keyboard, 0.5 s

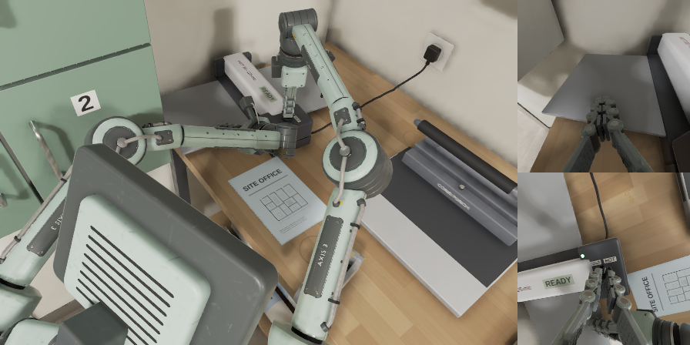R 108 606 737, 4 99 14, 4 14 -99, 8. L -59 676 726, -60 49 63, 67 -13 73, 0. Camera 724, 4 76 65, 100 -6 0

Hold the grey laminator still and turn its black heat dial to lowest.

R> d1 s1 q23 x8
